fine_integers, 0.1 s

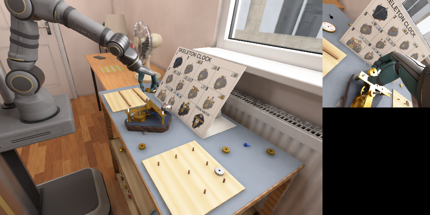R 494 -179 133, -1 0 -100, 99 -13 -1, 20, tips 13 22 104, 20 55 106, 6 54 106. Base. Camera 222 -797 428, 42 76 -50, 88 -48 1
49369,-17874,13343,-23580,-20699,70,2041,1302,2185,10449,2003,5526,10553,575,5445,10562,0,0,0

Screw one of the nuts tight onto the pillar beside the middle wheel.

49399,-17941,11524,-23611,-20731,71,597,1302,2625,10368,1990,5428,10532,563,5163,10472,0,7,-1
